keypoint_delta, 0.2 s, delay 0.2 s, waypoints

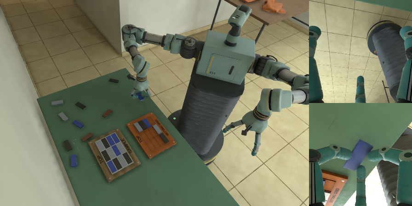R -7 984 886, 1 100 1, 88 -1 48, 31, tips 0 -25 133, 18 12 132, -19 12 132. L 448 753 480, 0 100 0, -96 0 29, 142, tips 0 82 147, 71 -41 147, -71 -41 147. Base. Camera 1830, 6 76 65, 100 -8 0

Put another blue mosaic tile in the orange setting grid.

R545501397512499507487499493t500503499i499497499m500497499 L501500500 B500500501
